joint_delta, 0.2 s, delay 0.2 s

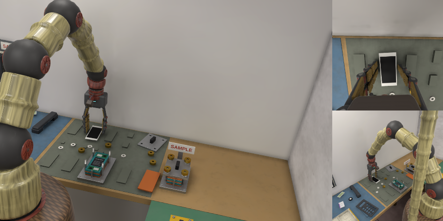R joints -20 32 29 79 0 40 -5, 631 220 27, 0 0 -100, 42 -91 0, 65. Torso joints 206. Base. Camera -430 -691 883, 78 41 -47, 52 -85 12

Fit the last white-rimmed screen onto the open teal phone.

R499501500499500501501487 B500500500
